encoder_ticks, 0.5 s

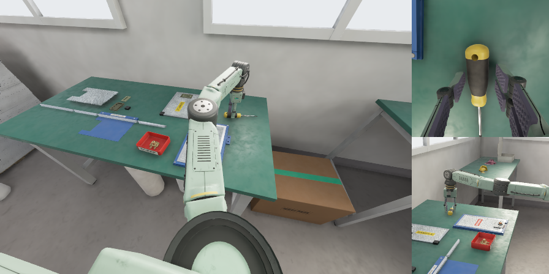R joints -23 95 90 43 -94 -93 58, 920 17 33, 0 0 -100, 98 20 0, 46. Torso joints 562. Base. Head 13 47. Camera 234 18 531, 67 16 -73, 23 -97 0
1786,3133,3077,2539,980,985,2709,46,562,0,0,2048,2199,2581

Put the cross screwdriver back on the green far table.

1731,3213,3050,2636,927,920,2658,70,561,0,0,2048,2199,2581
